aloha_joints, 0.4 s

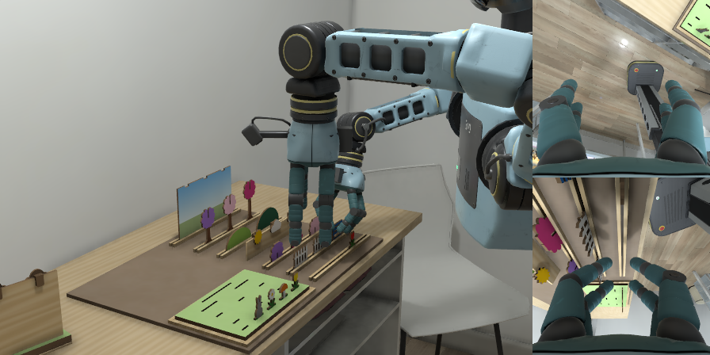R joints 101 104 -118 135 -91 61 54, 337 -294 95, 17 35 -92, -90 43 0, 22, tips 19 -19 131, 19 19 131, -19 19 131, -19 -19 131. L joints 0 124 20 118 -51 89 -56, 363 305 335, 0 0 -100, 0 -100 0, 112, tips 19 66 131, 19 -66 131, -19 -66 131, -19 66 131. Torso joints 742. Base. Camera 324 1222 676, 10 -95 -30, -99 -11 -1
[-0.001, 2.170, 0.350, 2.058, -0.885, 1.556, -0.980, 1.00, 0.019, 0.066, 0.131, 0.019, -0.066, 0.131, -0.019, -0.066, 0.131, -0.019, 0.066, 0.131, 1.760, 1.808, -2.052, 2.351, -1.586, 1.062, 0.937, 0.20, 0.019, -0.019, 0.131, 0.019, 0.019, 0.131, -0.019, 0.019, 0.131, -0.019, -0.019, 0.131, 0.742, 0.000, 0.000, 0.000]

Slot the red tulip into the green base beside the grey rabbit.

[-0.004, 2.172, 0.349, 2.058, -0.888, 1.552, -0.980, 1.00, 0.019, 0.066, 0.131, 0.019, -0.066, 0.131, -0.019, -0.066, 0.131, -0.019, 0.066, 0.131, 1.749, 2.001, -2.061, 2.280, -1.538, 1.118, 0.664, 0.20, 0.019, -0.019, 0.131, 0.019, 0.020, 0.131, -0.019, 0.019, 0.131, -0.019, -0.018, 0.131, 0.742, 0.000, 0.000, 0.000]
